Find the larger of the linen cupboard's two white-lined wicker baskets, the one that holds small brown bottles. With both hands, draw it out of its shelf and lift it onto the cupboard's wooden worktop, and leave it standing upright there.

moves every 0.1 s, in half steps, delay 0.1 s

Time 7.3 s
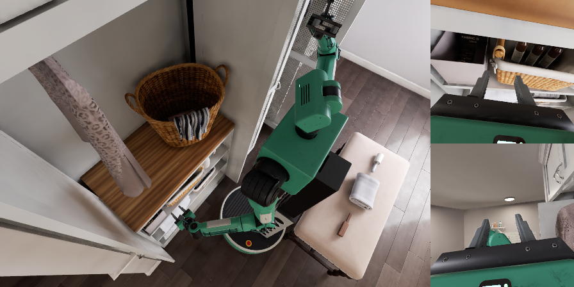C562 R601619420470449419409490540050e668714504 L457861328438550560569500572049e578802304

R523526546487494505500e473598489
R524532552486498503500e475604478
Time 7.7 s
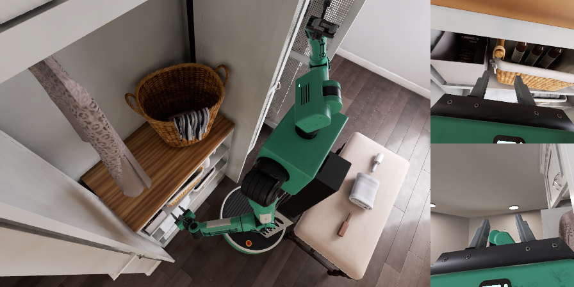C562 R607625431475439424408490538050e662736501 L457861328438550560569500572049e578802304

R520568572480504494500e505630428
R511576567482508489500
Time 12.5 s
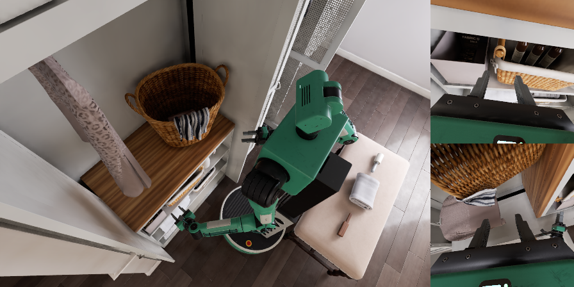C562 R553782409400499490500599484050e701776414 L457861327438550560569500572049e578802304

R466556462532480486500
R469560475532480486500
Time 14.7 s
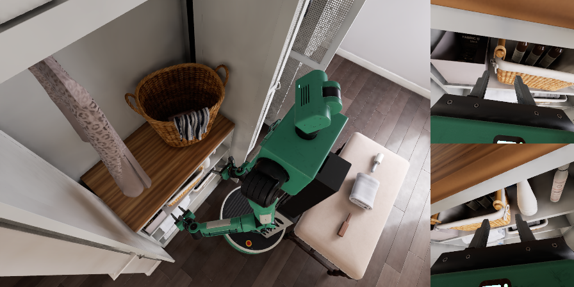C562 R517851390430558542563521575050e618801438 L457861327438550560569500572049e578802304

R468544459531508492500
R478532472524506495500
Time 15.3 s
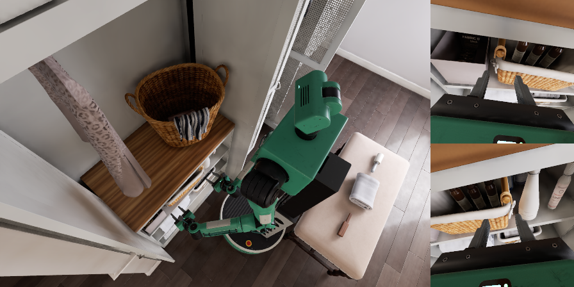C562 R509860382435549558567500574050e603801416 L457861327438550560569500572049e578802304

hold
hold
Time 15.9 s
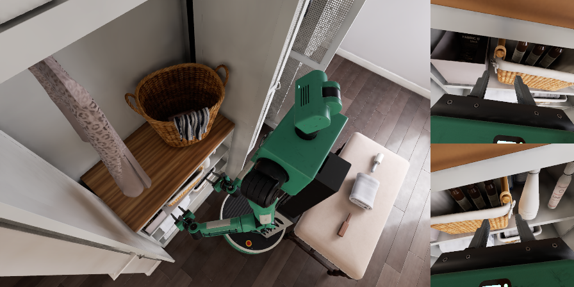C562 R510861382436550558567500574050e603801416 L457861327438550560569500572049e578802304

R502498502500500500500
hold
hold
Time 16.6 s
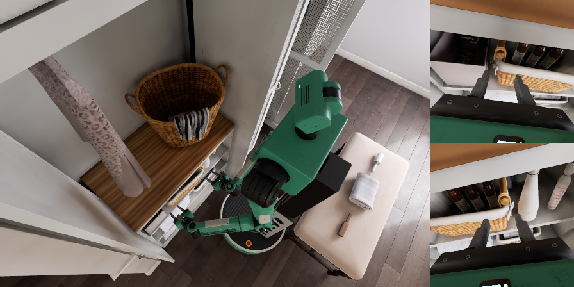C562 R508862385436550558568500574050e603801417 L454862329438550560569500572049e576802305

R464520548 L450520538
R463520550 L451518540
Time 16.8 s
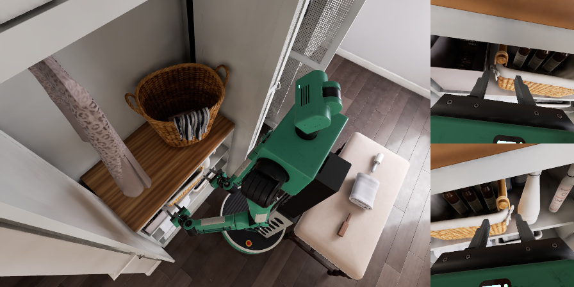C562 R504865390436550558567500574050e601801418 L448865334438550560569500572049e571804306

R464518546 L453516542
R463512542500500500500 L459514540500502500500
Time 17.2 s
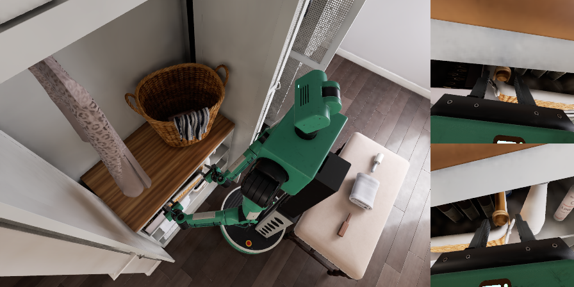C562 R495869400436550559568500574050e595798420 L437869343438550561570499571049e559805311

R493500507 L494500509
hold
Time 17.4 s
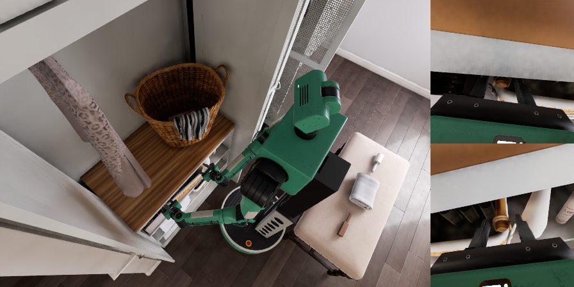C562 R493869402436550559568500574050e594798420 L435869344438550561570499571049e556805312

hold
R504498501500500500460 L502498502500500500460
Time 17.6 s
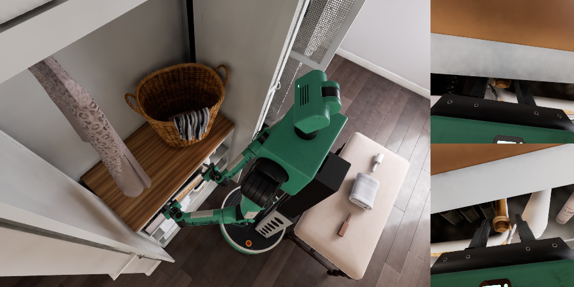C562 R493869402436550559568500574050e593798420 L436869344438550561570500571049e555805312

R502498502500500500460 L502498502500500500460
R502498500500500500460 L502498500500500500462
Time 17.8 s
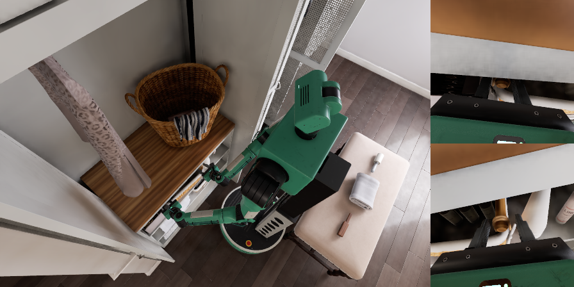C562 R494869402436550559568500574039e594798420 L436869344438550561570500571029e555805312

R502498500500502500468
hold
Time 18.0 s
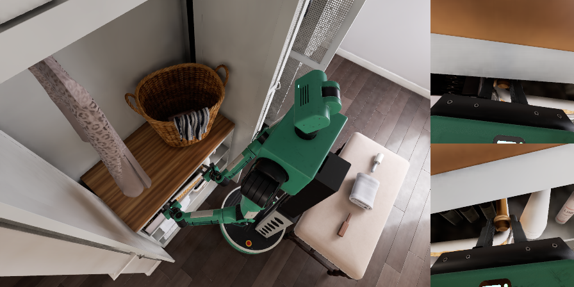C562 R493869402437550559568500573031e593798420 L436869345438550561570500571028e556805312

L502498500500500500500
hold
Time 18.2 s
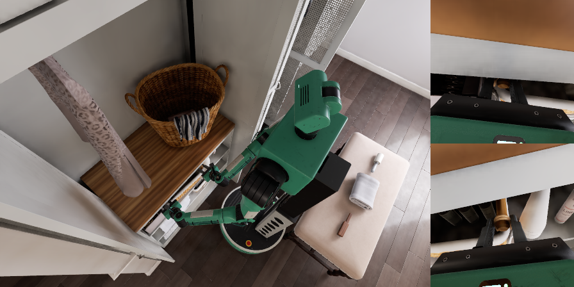C562 R493869402437550560568499573031e593798419 L436869345438550561570500571028e555805312

hold
hold
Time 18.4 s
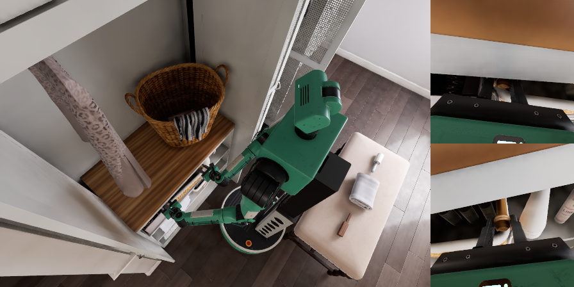C562 R493869402437550560569499573031e593798419 L436869344438550561570500571028e555805312

hold
R507498497 L509498494
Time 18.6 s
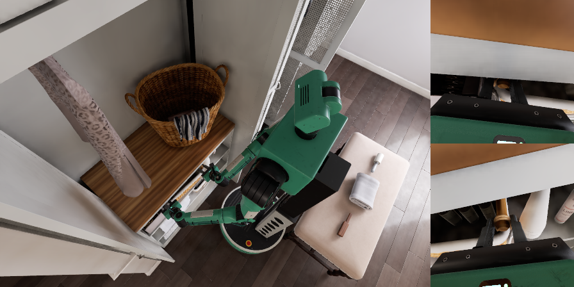C562 R493869402437550560569499573031e593798419 L436869344438550561570500571028e556805312

R517498491 L518498488
R531498480498498502500 L534498477500498500500
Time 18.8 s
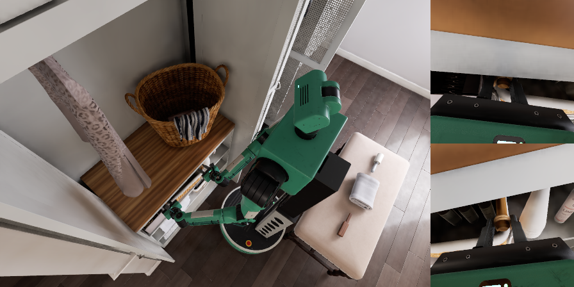C562 R494869401437550560568499573031e593798419 L436869344438550560570500572028e556805312

R541498472 L547498469
R545498469498498502500 L550498466500498500500
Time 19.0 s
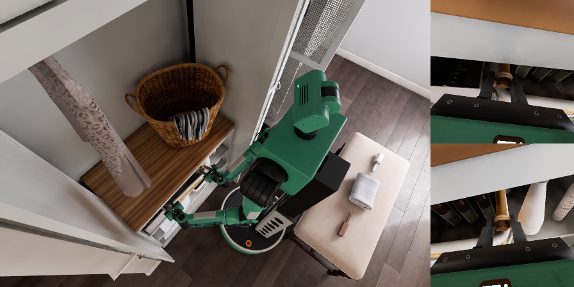C562 R498869399437550559568499573031e596799419 L440869341437550560569500572028e560805311

R541500472 L547498469
R530500478 L534498475500498500500
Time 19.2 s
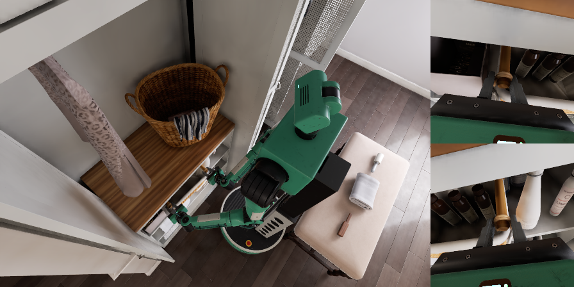C562 R503869395437550559568499574031e599800419 L446869337437550559568501573028e565805310

R518500486498498500514 L522498486502500500516
R509500494e499500506 L511498494
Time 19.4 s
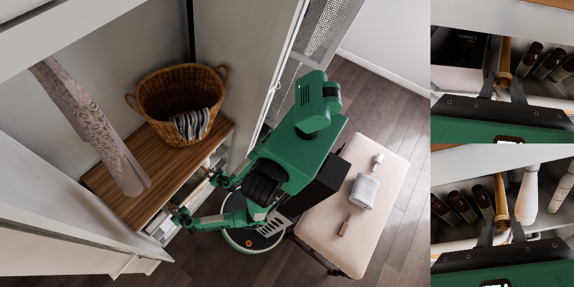C562 R505869393437550559568499574032e601800418 L449869334436550559568501573028e569804309

hold
R502498502498500502500 L502498500500500500500
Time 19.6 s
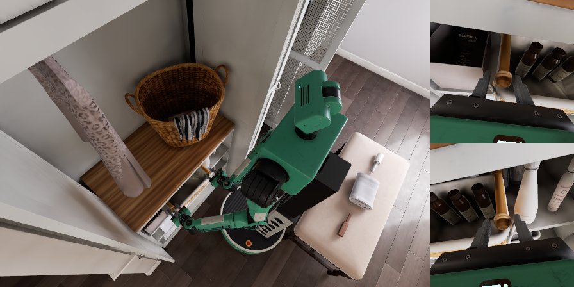C562 R506869393436550559567499574045e601800418 L450869334436550559568500573044e569804308

hold
hold
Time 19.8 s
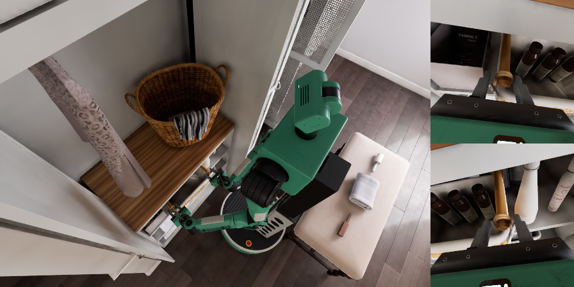C562 R506869393436550558567500574045e601800419 L449869334436550559568500573044e569804308

hold
hold
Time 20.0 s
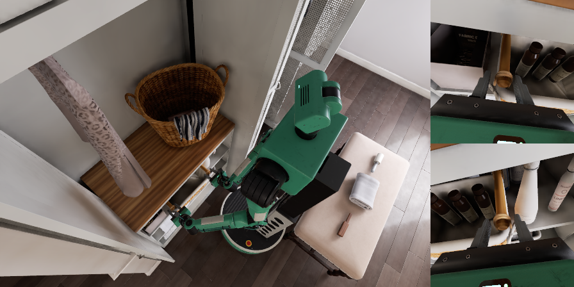C562 R506869393436550558567500574045e601800419 L449869334436550559568500573044e569804308

L502498502
L505496503
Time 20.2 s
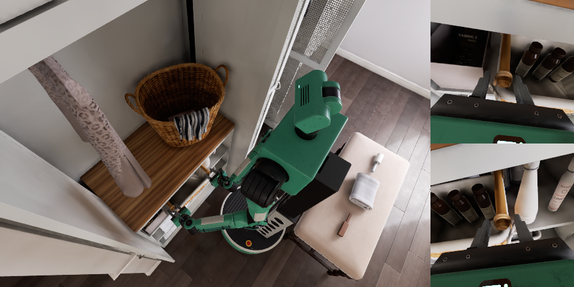C562 R506869393436550558567500574045e601800419 L449869334436550559568500573044e569804308

hold
L504498501
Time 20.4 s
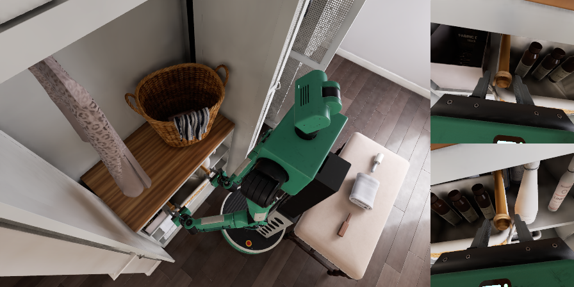C562 R506869393436550558567500574045e601800419 L450869334436550559568500573044e570804308

hold
hold
R495498507 L495498507
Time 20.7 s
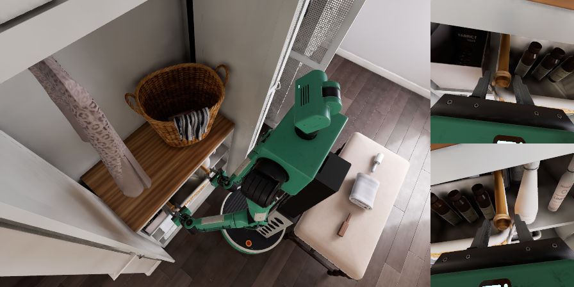C562 R506869393436550558567500574045e601800419 L450869334436550559568500573044e570804308

R487498515 L487498515
R473498528 L473498528
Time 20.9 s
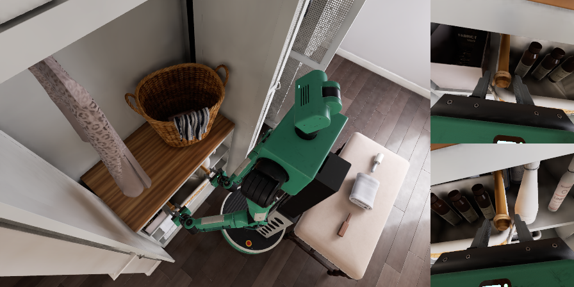C562 R505869393436550558567500574045e601800419 L449869335436550559568500573044e569804309

R462498538 L462496538
R457498543 L457496543
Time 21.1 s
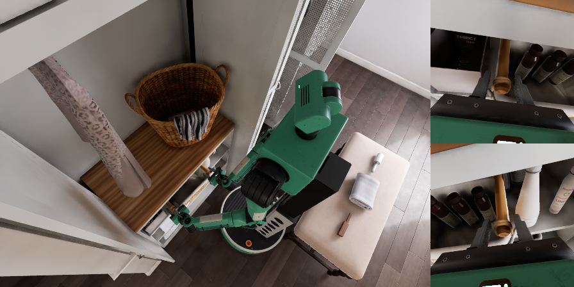C562 R502869396436550558567500574045e599800420 L446869338436550559568500573044e566804310

R459498540 L459498540
R469496530 L471498528
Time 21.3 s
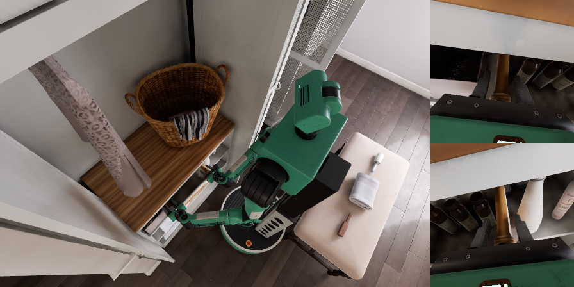C562 R497869400436550558567500574045e596799421 L441869342436550559568500573044e562805312

R485498517 L485496515
R495496507 L495496507
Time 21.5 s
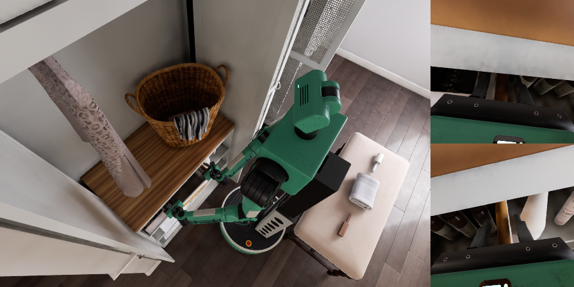C562 R493869404436550558567500574045e594798422 L437870346436550559568500573044e558805314

hold
hold
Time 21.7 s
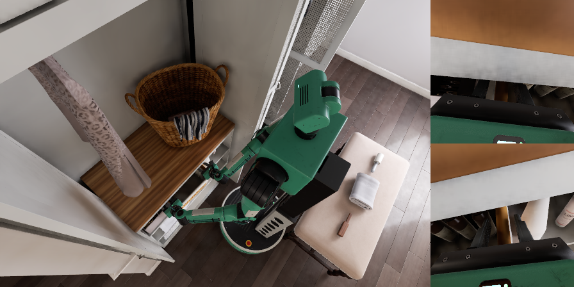C562 R492869405436550558567500574045e593797422 L436869347436550559568500573044e557805314

R502500502500500500460 L502498502500500500460
R502500502500500500460 L502498502500500500460
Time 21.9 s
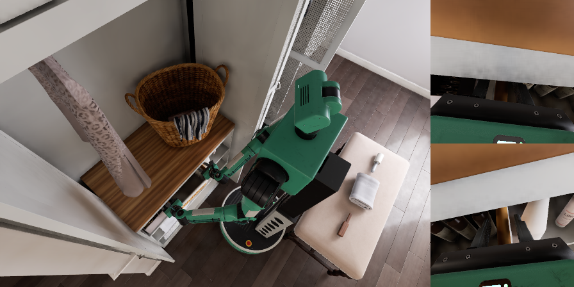C562 R492869405436550558567500574045e593797423 L436869347436550559568500573044e557805314

R502498500500500500460 L502496502500500500460
R502498500500500500477
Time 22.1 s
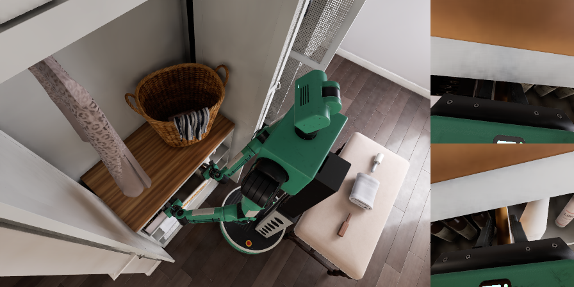C562 R492869405436550558567500574023e593797423 L436869347436550559568500573023e557805315

hold
hold
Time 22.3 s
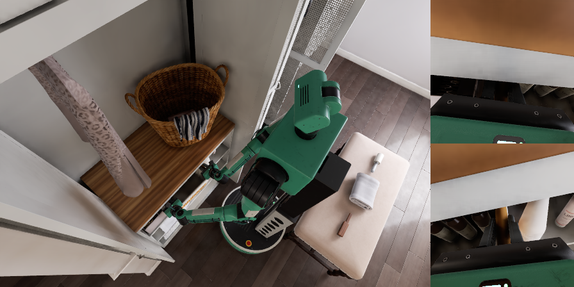C562 R492869405436550558567500574023e593797423 L436869347436550559568500573023e557805315

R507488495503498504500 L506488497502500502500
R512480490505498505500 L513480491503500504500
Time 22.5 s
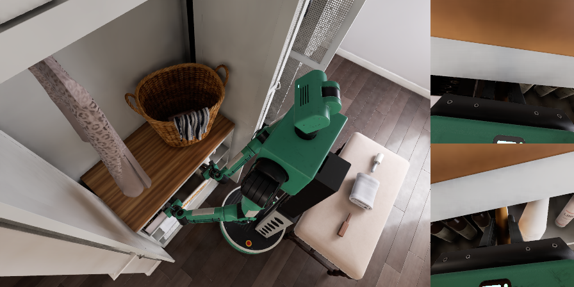C562 R492869405436550558567500574023e593797423 L436869347436550559568500573023e557805315

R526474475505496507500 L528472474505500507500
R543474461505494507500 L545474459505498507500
